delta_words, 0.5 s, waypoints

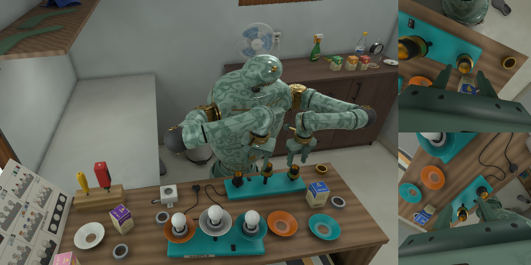R 188 715 729, 0 100 0, -91 0 40, 58. L 387 812 833, 0 100 0, 95 0 31, 58. Base. Camera 949, -2 61 79, 100 3 0

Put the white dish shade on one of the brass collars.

R left 84 up 45 near 64 cw 44 L right 1 up 6 near 1 tipaway 0 B500500500
